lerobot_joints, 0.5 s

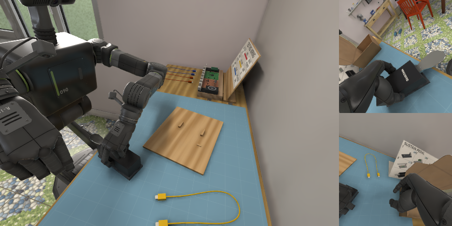R joints 104 65 -59 115 -103 99 -121, 475 -303 226, 1 10 -99, 98 -22 -2, 9, tips 15 30 124, 15 64 125, 6 43 74, -10 40 66, -21 39 59. L joints 88 7 -76 87 91 -66 -25, 440 -142 38, 3 -1 -100, 16 99 -1, 51, tips 15 -10 124, 23 -77 125, 7 -76 125, -10 -43 56, -22 -42 51. Torso joints 184. Base. Camera 725 -391 495, -30 73 -61, 91 42 5
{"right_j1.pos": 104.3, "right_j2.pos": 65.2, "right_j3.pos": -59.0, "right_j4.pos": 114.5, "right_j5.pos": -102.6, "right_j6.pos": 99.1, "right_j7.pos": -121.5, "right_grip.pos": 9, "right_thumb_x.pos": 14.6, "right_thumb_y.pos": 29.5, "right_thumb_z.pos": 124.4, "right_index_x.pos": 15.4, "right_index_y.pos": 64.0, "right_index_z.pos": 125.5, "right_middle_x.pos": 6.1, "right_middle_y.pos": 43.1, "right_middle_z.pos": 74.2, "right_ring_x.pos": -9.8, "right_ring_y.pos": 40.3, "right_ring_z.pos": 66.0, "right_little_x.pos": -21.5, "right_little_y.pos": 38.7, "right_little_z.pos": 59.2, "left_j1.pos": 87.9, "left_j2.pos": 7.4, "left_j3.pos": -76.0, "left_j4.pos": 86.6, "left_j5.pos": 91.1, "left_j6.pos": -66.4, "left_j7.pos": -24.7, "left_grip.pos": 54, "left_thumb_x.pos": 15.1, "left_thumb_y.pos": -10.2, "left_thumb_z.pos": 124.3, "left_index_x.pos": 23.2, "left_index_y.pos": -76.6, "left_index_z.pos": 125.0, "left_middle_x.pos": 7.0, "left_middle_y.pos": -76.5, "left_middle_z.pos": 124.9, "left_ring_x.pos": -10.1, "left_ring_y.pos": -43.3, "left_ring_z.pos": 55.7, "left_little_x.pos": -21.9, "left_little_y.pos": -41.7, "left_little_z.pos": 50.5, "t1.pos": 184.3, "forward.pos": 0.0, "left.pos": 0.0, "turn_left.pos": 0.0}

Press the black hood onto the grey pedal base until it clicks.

{"right_j1.pos": 104.6, "right_j2.pos": 65.1, "right_j3.pos": -58.9, "right_j4.pos": 114.3, "right_j5.pos": -102.5, "right_j6.pos": 99.3, "right_j7.pos": -121.6, "right_grip.pos": 9, "right_thumb_x.pos": 14.4, "right_thumb_y.pos": 30.2, "right_thumb_z.pos": 124.4, "right_index_x.pos": 14.9, "right_index_y.pos": 63.1, "right_index_z.pos": 125.6, "right_middle_x.pos": 5.8, "right_middle_y.pos": 43.9, "right_middle_z.pos": 73.7, "right_ring_x.pos": -9.8, "right_ring_y.pos": 40.4, "right_ring_z.pos": 66.2, "right_little_x.pos": -21.2, "right_little_y.pos": 38.5, "right_little_z.pos": 58.7, "left_j1.pos": 86.4, "left_j2.pos": 7.8, "left_j3.pos": -78.4, "left_j4.pos": 86.3, "left_j5.pos": 90.3, "left_j6.pos": -64.4, "left_j7.pos": -25.8, "left_grip.pos": 38, "left_thumb_x.pos": 19.5, "left_thumb_y.pos": -55.4, "left_thumb_z.pos": 111.7, "left_index_x.pos": 21.4, "left_index_y.pos": -55.3, "left_index_z.pos": 120.7, "left_middle_x.pos": 5.4, "left_middle_y.pos": -55.6, "left_middle_z.pos": 118.8, "left_ring_x.pos": -10.2, "left_ring_y.pos": -43.6, "left_ring_z.pos": 55.5, "left_little_x.pos": -21.5, "left_little_y.pos": -41.7, "left_little_z.pos": 50.5, "t1.pos": 183.2, "forward.pos": -0.1, "left.pos": -0.3, "turn_left.pos": 0.0}
